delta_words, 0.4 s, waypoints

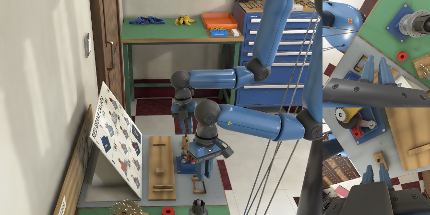R 101 796 1302, 14 99 -3, -97 15 21, 18. L 129 740 944, 0 100 1, -88 0 -48, 16. Base. Camera 881, 0 47 88, 100 1 0

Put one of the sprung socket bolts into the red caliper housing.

R left 2 down 3 away 3 tipaway 1 ccw 13 tipleft 8 L near 7 ccw 4 B500500500
